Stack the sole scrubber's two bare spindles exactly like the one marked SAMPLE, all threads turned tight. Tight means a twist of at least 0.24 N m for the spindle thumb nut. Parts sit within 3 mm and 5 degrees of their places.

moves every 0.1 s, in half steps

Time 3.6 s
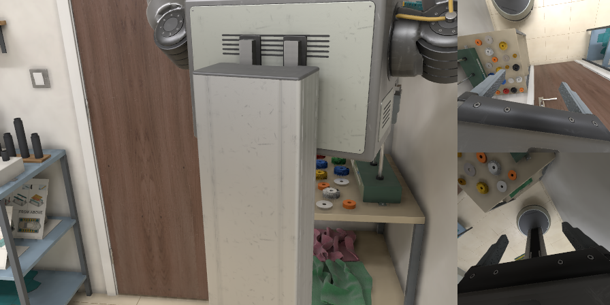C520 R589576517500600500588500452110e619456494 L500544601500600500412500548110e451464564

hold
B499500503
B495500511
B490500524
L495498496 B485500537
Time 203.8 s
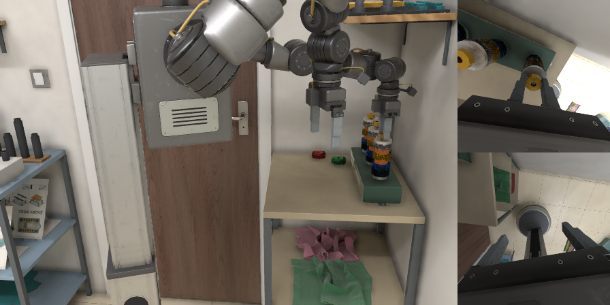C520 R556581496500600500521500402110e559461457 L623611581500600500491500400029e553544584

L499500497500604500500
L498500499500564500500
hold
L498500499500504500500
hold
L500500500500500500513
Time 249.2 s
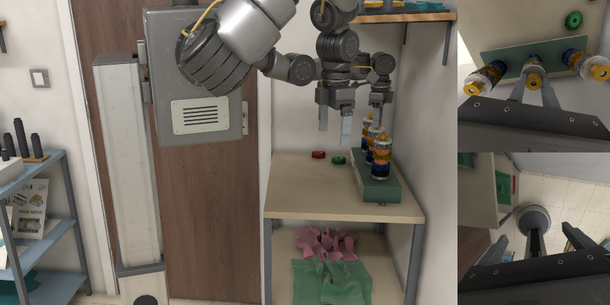C520 R561581497500600500521500402110e565461459 L627611612500600500559500581031e553555594

L503500499500626500500
L503500499500626500500
L503500499500624500500
L503500499500624500500e504476506
L503500499500624500500e504488501
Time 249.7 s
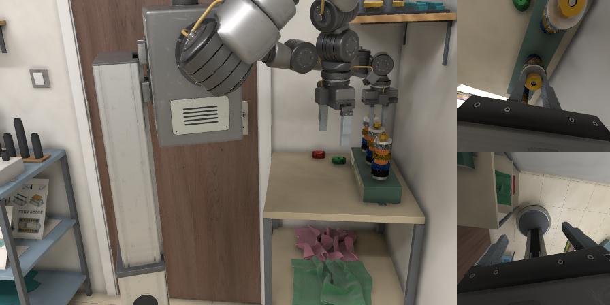C520 R561581497500600500521500402110e565461459 L627611612500600500600500491031e555545598

L503500499500624500500e500500500
L503500499500622500500e500498500
L503500499500624500500e501502498
L503500499500622500500e501502498
L502500501500624500500e503498499
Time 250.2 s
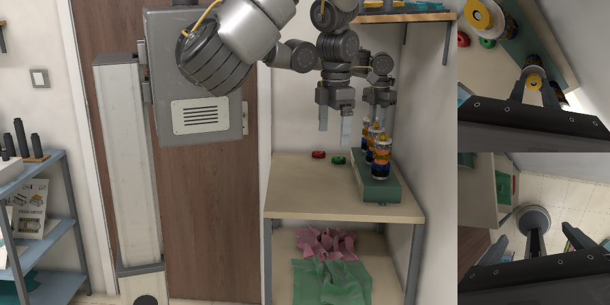C520 R561581497500600500521500402110e565461459 L627611612500600500546500411031e555545598

L502500501500616500500
L500500500500580500500
L502500501500536500500
hold
hold
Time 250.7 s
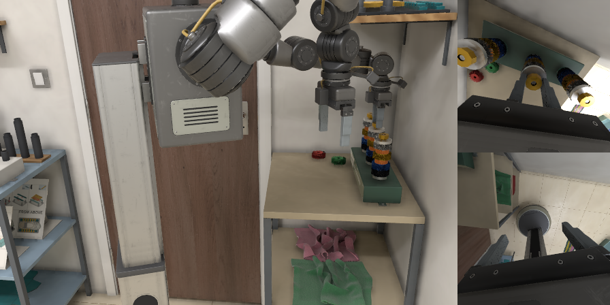C520 R561581497500600500521500402110e565461459 L627611612500600500501500400031e555543598

hold
hold
L502500501500500500511
hold
hold
hold
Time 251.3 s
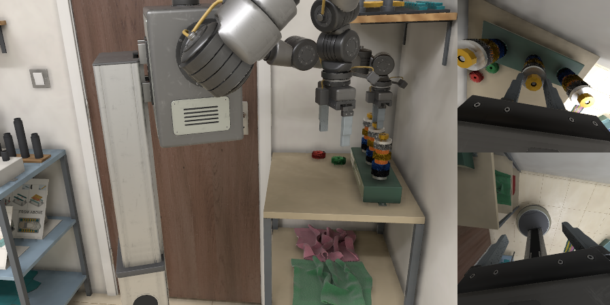C520 R562581497500600500521500402110e565461459 L628611612500600500501500400042e555543598

L498500499500492500500
L498500499500454500500
L498500499500410500500e494526498
L500500500500382500500
L500500500500376500500
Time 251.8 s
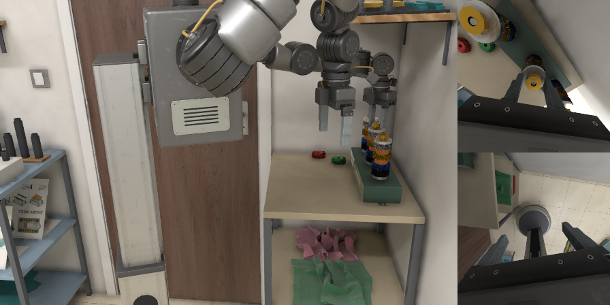C520 R562581497500600500521500402110e565461459 L628611612500600500556500417042e555547598

L501498498502376501500
L499500497502376501500
L499500497500374500500
L500500500501376498500
L500500500500376500500
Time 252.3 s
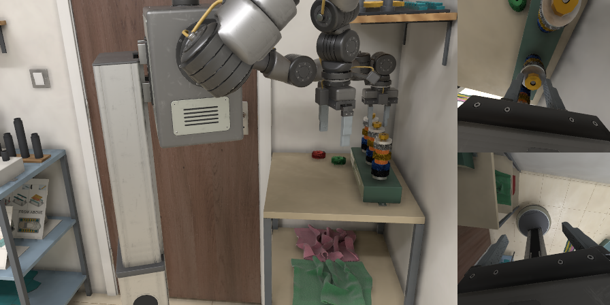C520 R562581497500600500521500402110e564461459 L628611612500600500600500505042e553556594

L500502500500376500500
L500498500500376500500
L498500499502376501500
L498500499502376501500e510490480
L500500500500378500500
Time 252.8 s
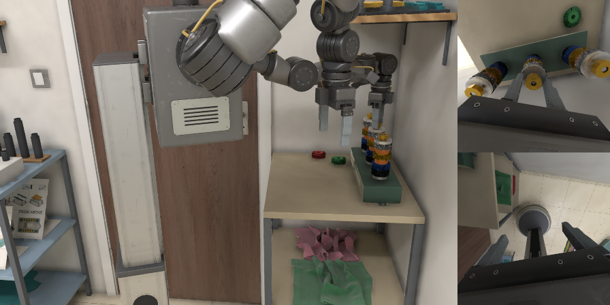C520 R562581497500600500521500402110e565461459 L628611612500600500547500588042e553558589

L500498500500376500500
L500498500500376500500
L500500500502376501500
L500500500502376501500
L498498499500376500500
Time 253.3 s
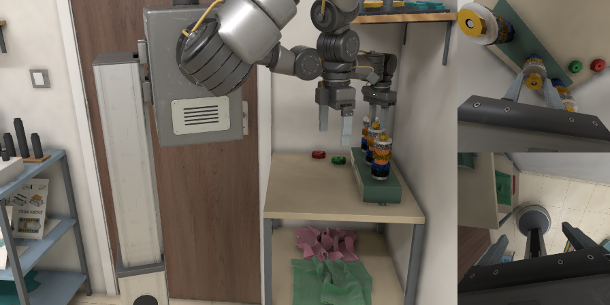C520 R562581497500600500521500402110e565461459 L628611612500600500448500586042e557549586

L498498499500376500500e508474496
L500498500500376500500e504488501
L500500500500376500500e502496501
L502500501501374498500e500502500
L500500500500376500500e498504499
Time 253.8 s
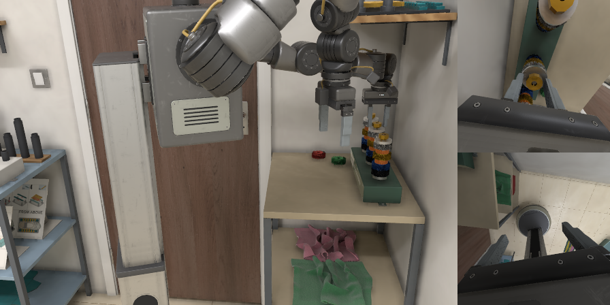C520 R562581497500600500521500402110e565461459 L628611612500600500400500500042e559545585

L500500500500374500500e499502502
L500500500500384500478
L501500498500422500500e499500497
hold
L498500499500496500500
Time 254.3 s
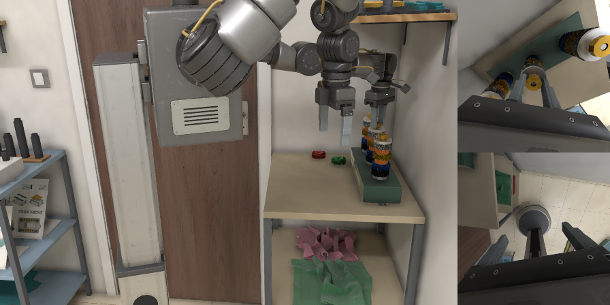C520 R562581497500600500521500402110e565461459 L628611612500600500421500439031e558545585

hold
hold
hold
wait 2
L499500502500546500500
L501500503500590500500
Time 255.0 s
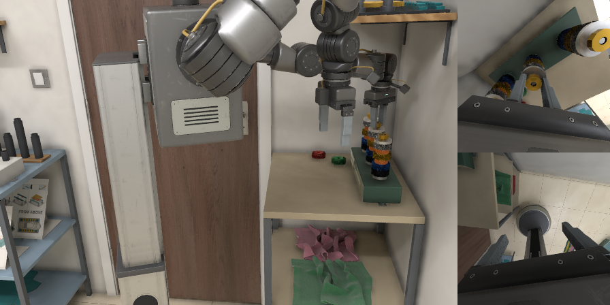C520 R562581497500600500521500402110e565461459 L628611612500600500411500454031e558546585

L501500503500620500500
L501500503500626500500
L501500503500626500500
L501500503500626500500
L501500503500624500500
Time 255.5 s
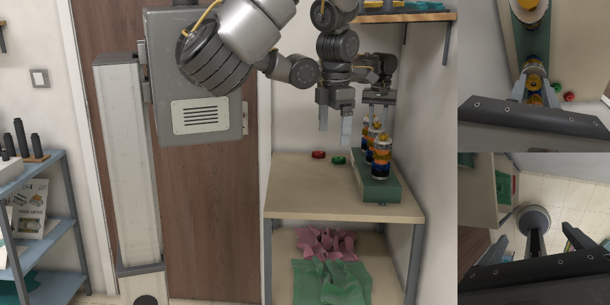C520 R561581497500600500521500402110e565461459 L627611612499600500414499551031e555555588

L503500503500626500500
L504500501500624500500
L504500501501626498500
L504500501501624498500
L504500501500626500500
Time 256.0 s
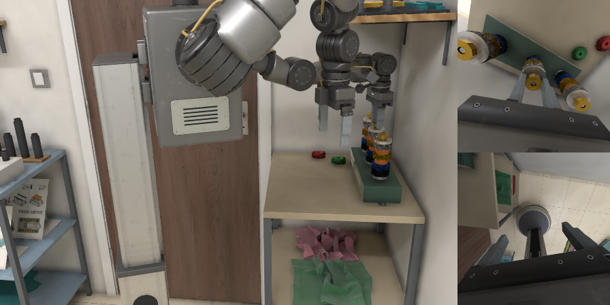C520 R561581497500600500521500402110e565461459 L627611612500600500498500600031e553558592

L504500501500624500500
L504500500500626500500
L504500500498624499500
L504500500498626499500
L503500499500624500500
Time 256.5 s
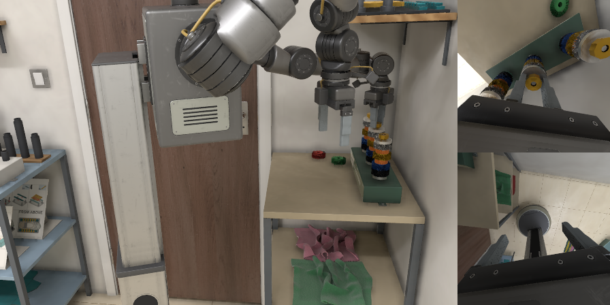C520 R561581497500600500521500402110e565461459 L627611613500600500584500554031e554550597

L503500499500626500500e507464509
L503500497500624500500e503482503
L503500497500624500500e503494499
L501500496500624500500e503496499
L501500496500624500500e503498499
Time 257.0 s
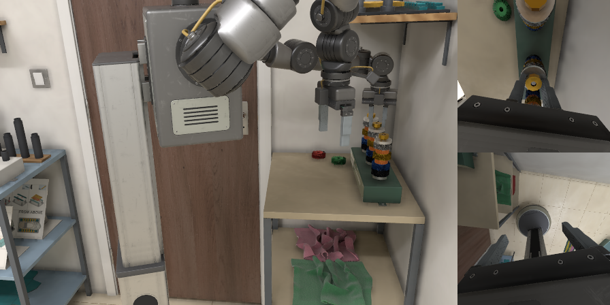C520 R562581497500600500521500402110e565461459 L628611613500600500590500456031e555545598

L501500498499624502500e501498498
L501500498499626502500e501502496
L501500498500624500500
L501500498500616500500e500500500
L501500498500580500500
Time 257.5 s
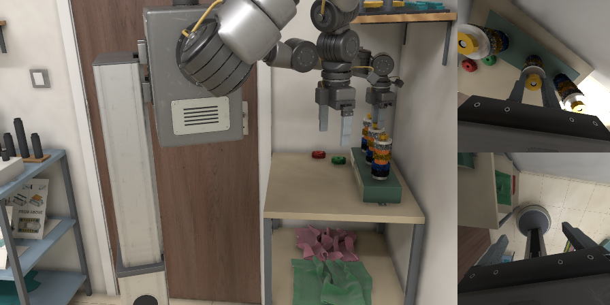C520 R562581497500600500521500402110e565461459 L628612612500600500513500401031e555544598

hold
L500500500500508500500
hold
hold
hold
L500500500500500500511
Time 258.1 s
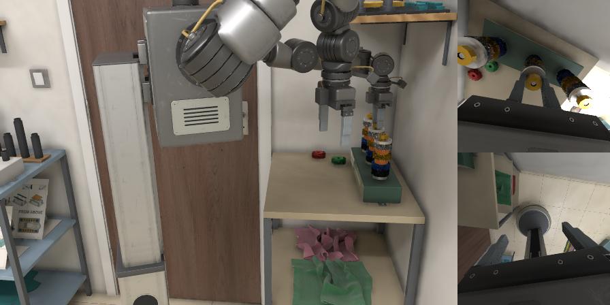C520 R562581497500600500521500402110e564461459 L628612612500600500505500400031e555544598

hold
hold
hold
L498500499500476500500
L498500499500432500500
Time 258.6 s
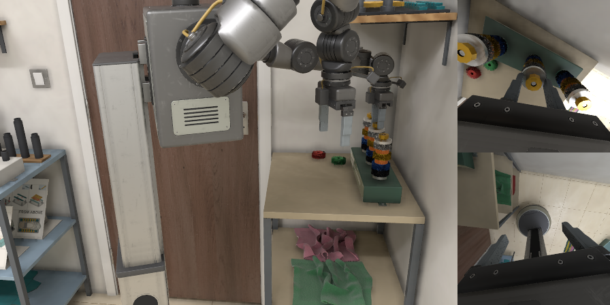C520 R562581497500600500521500402110e565461459 L628612612500600500514500401042e555545598

L500500500500396500500e493536491
L500500500500380500500
L499500497500380500500
L499500497500378500500
L500500500500378500500
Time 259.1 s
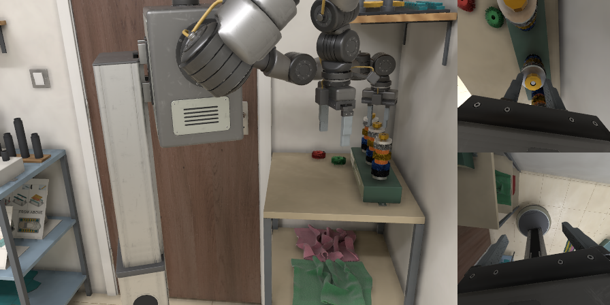C520 R562581497500600500521500402110e565461459 L628612612500600500590500457042e553554595

L500500500502380501500
L498500499502380501500
L500500500500378500500
L500500500500380500500
L500500500500380500500
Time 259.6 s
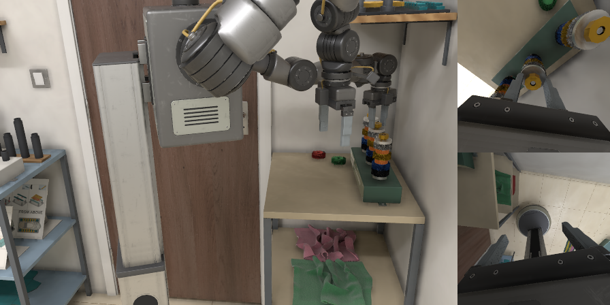C520 R562581497500600500521500402110e565461459 L628612612500600500585500553042e553558591

L499500497502380501500e511486481
L500498500502378501500
L500498500502380501500
L500498500500378500500
L498500499500380500500
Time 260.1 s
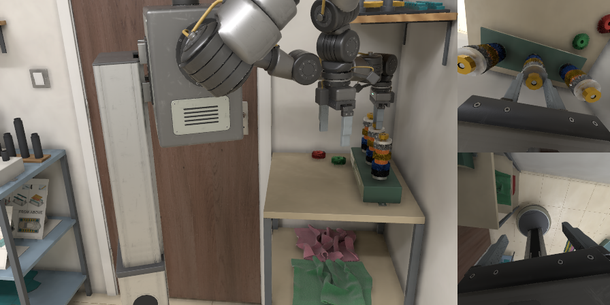C520 R562581497500600500521500402110e565461459 L628612612500600500501500600042e556552587

L500498500500378500500
L500500500500380500500
L500500500500378500500e506476496
L498500499500380500500e501500498
L500498500500380500500e498508499
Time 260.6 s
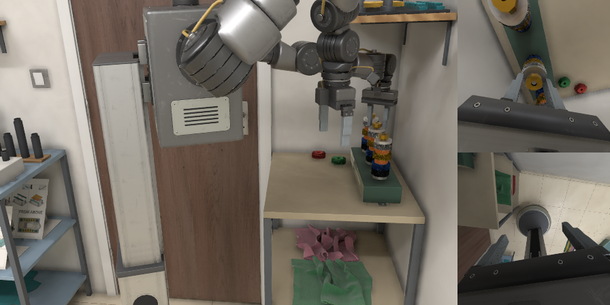C520 R562581497500600500521500402110e565461459 L628612612500600500416500554042e559545586

L500498500500380500500e499504502
L500500500500378500500e499504502
L500500500500376500500
L500500500500376500500e499500497
L500498500500402500478
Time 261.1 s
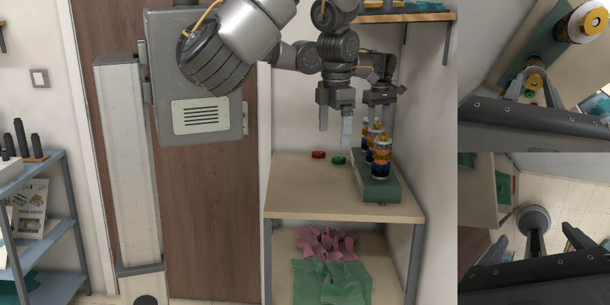C520 R562581497500600500521500402110e565461459 L628611612500600500406500467042e559544586

L498502499500448500500
hold
hold
hold
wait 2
L502500501500546500500
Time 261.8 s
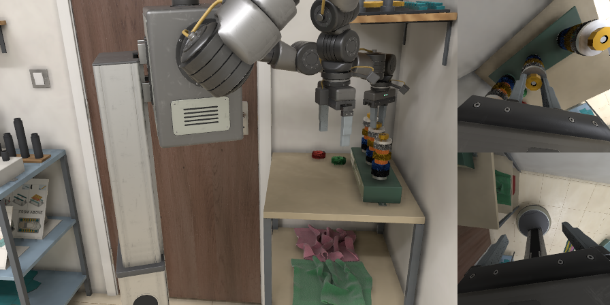C520 R562581497500600500521500402110e565461459 L627612612500600500415500447030e559545585

L502500501500590500500
L501500503500620500500e485544507
L501500503500620500500
L501500503501622498500
L501500503501622498500
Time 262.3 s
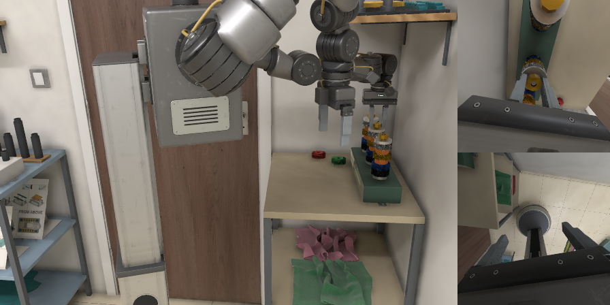C520 R561581497500600500521500402110e565461459 L627612612500600500404500529029e555554587

L501500503501622498500
L504500501500624500500
L504500501500624500500
L504500501500622500500
L504500501500622500500
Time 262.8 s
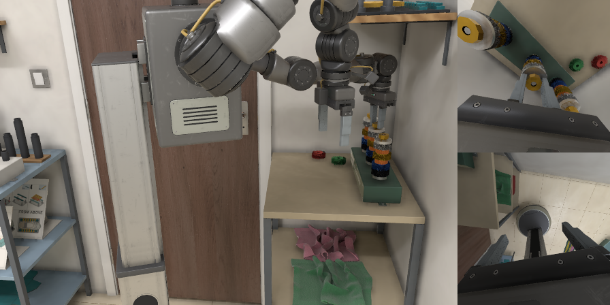C520 R561581497500600500521500402110e565461459 L627612612499600500473500596029e553557591

L504500501500622500500
L504500501500624500500
L504500500500622500500
L504500500500622500500
L503500499500622500500e508462518
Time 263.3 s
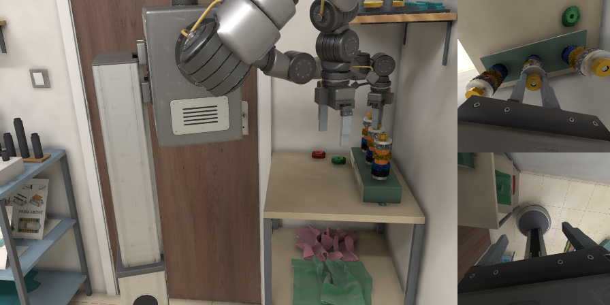C520 R561581497500600500521500402110e565461459 L627612612500600501558500581029e553552595

L503500499500624500500
L503500499500624500500
L503500497499622502500e506474502
L503500497499616502500
L501500498500578500500
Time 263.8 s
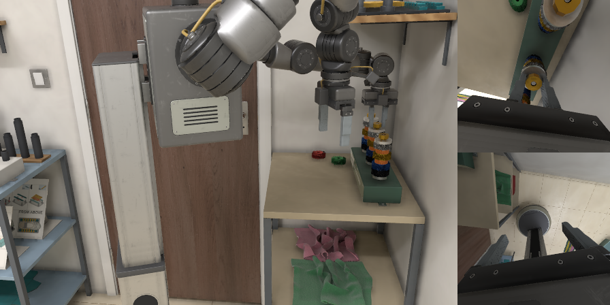C520 R561581497500600500521500402110e565461459 L627612612500600500600500495031e555545597

L502498501
L502498501500510500500
hold
hold
hold
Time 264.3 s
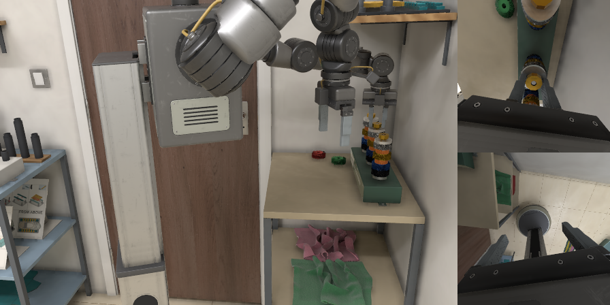C520 R561581497500600500521500402110e565461459 L627612612500600500596500471031e555544598

L502500501500540500500e496510500
L502500501500576500500e499510497
L502500501500570500500
hold
hold
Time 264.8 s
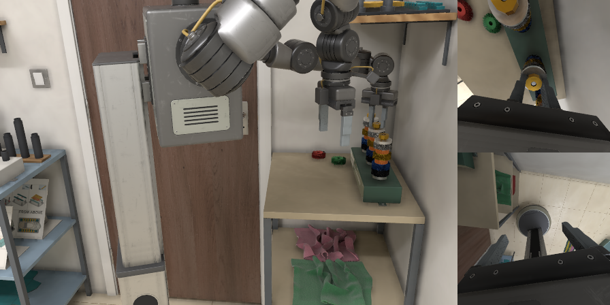C520 R562581497500600500521500402110e565461459 L627612612500600500579500438029e555545598

hold
L501500498500524500500
L501500498500546500500e498508499
L501500498500544500500
hold
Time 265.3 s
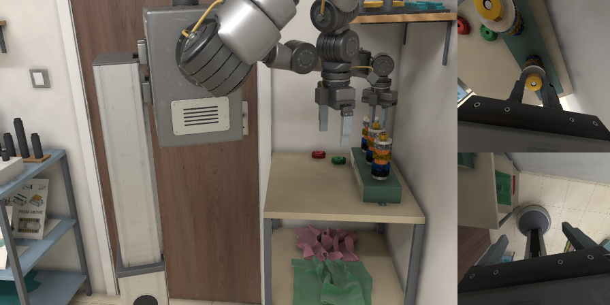C520 R561581497500600500521500402110e564461459 L627612612500600500565500424031e555546598

hold
hold
L501500498500504500511
hold
hold
hold
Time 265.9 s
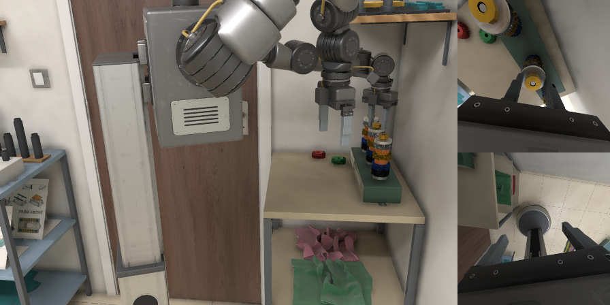C520 R562581497500600500521500402110e564461459 L628612612500600500563500422042e555546597

hold
hold
L499488502
L499470502
L500454500e498492506
L498450499
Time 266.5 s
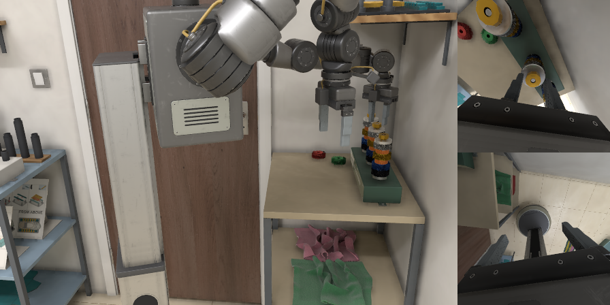C520 R562581497500600500521500402110e564461459 L628607612500600500562500422042e555544598

L495458507502500501500
L492472521506504502500
L480482542511508506500
L467482565513512511500
L453480579511514515500
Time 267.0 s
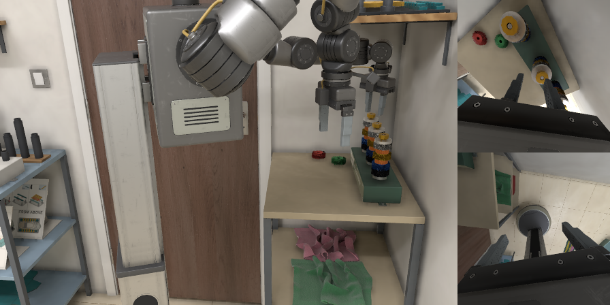C520 R562581497500600500521500402110e565461459 L624600619497600506559507419042e554542601

L444482581505514515500
L436492579500508517500
L434500578496498516500
L435508576497486514500
L440512576500476511500e474512541
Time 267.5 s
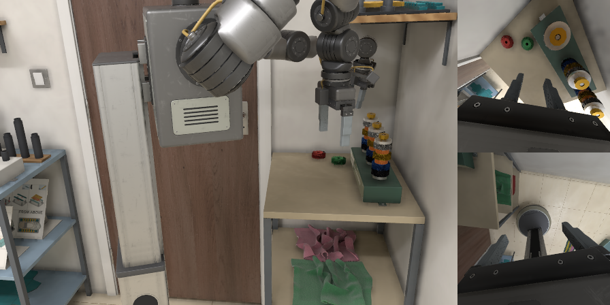C520 R562581497500600500521500402110e565461459 L610599638485599507555515418042e550538612

L445516571505470508500e473516537
L453514562509468505500
L463510548509474505500
L475504531507482503500
L487500518506490502500
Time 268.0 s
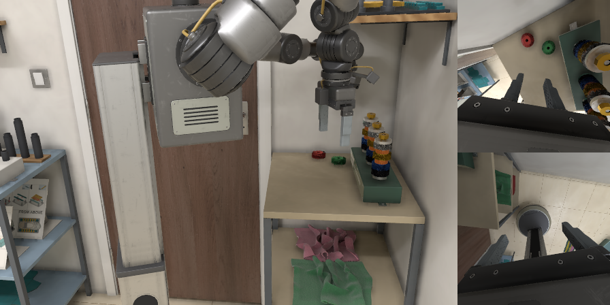C520 R562581497500600500521500402110e565461459 L600602652478597508571521433042e545541619

hold
hold
hold
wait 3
L501500498500498500500
hold
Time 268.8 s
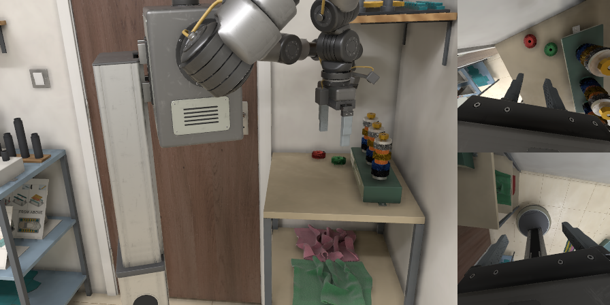C520 R562581497500600500521500402110e565461459 L599602653477597509572523435042e545541619

hold
hold
hold
hold
hold
